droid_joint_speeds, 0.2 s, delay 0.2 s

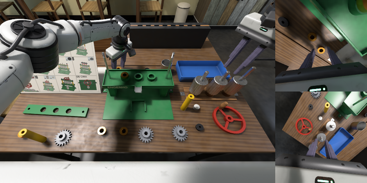R joints 123 57 -122 91 -73 86 -92, 481 -368 189, 0 0 -100, 86 50 0, 32. L joints 89 -1 -117 37 97 -73 89, 644 111 29, 15 17 -97, -77 64 0, 54. Torso joints 332. Base. Head 0 55. Camera 142 0 510, 57 0 -82, 0 -100 0

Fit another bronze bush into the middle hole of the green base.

[0.00, 0.00, 0.00, 0.00, 0.00, 0.00, 0.00, 0.75, 0.00, -0.01, 0.00, -0.01, 0.00, 0.00, 0.00, 0.89, 0.000, 0.000, 0.000, 0.00, 0.00, 0.00]
